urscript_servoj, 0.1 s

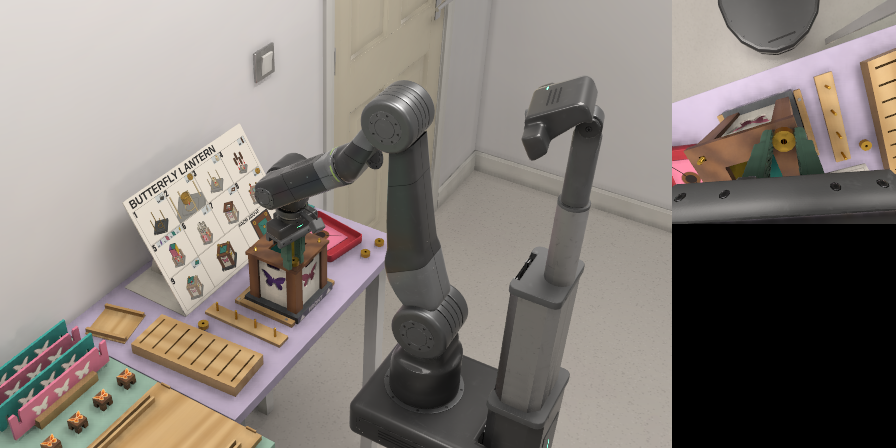R joints -1 19 106 0 55 -165, 422 -61 163, 0 0 -100, 24 97 0, 24. Torso joints 489. Base. Camera -444 1200 1378, 42 -69 -59, -85 -52 1
servoj([-0.0123, 0.3327, 1.8423, 0.0005, 0.9676, -2.8835])
rq_move(200)
set_torso([0.489])
set_base([0.000, 0.000, 0.0000])

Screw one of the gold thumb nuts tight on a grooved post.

servoj([-0.0127, 0.3304, 1.8462, 0.0020, 0.9634, -2.8852])
rq_move(255)
set_base([0.000, 0.000, -0.0001])
